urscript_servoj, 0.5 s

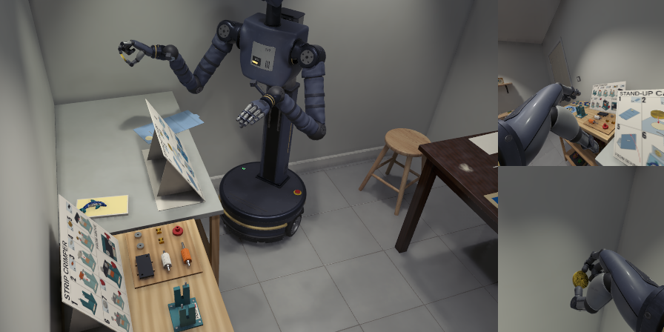R joints 21 22 10 124 -25 -58 42, 573 -449 375, 80 -42 -44, 25 -43 87, 19, tips 17 23 107, 17 69 108, 6 45 65, -10 42 58, -22 41 52. L joints 18 23 -14 131 -6 -62 53, 579 190 294, 76 -25 -60, -65 -32 -69, 96, tips 15 12 123, 21 -106 124, 4 -106 125, -13 -107 122, -28 -104 102. Torso joints 699. Base. Camera 1845 1001 1257, -67 -41 -62, -55 84 5
servoj([0.3592, 0.3802, 0.1732, 2.1726, -0.4429, -1.0095, 0.7362]) # right
rq_move(205) # right
set_thumb([0.017, 0.023, 0.107]) # right
set_index([0.017, 0.069, 0.108]) # right
set_middle([0.006, 0.045, 0.065]) # right
set_ring([-0.010, 0.042, 0.058]) # right
set_little([-0.022, 0.041, 0.052]) # right
servoj([0.3169, 0.3984, -0.2508, 2.2943, -0.1007, -1.0746, 0.9226]) # left
rq_move(0) # left
set_thumb([0.015, 0.012, 0.123]) # left
set_index([0.021, -0.106, 0.124]) # left
set_middle([0.004, -0.106, 0.125]) # left
set_ring([-0.013, -0.107, 0.122]) # left
set_little([-0.028, -0.104, 0.102]) # left
set_torso([0.699])
set_base([0.000, 0.000, 0.0000])

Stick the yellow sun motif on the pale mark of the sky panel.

servoj([0.3625, 0.3783, 0.1696, 2.1710, -0.4472, -1.0111, 0.7356]) # right
rq_move(244) # right
set_thumb([0.017, 0.025, 0.105]) # right
set_index([0.018, 0.065, 0.106]) # right
set_little([-0.021, 0.041, 0.052]) # right
servoj([0.3141, 0.4015, -0.2472, 2.2936, -0.0972, -1.0708, 0.9232]) # left
set_base([-0.006, 0.001, -0.2231])
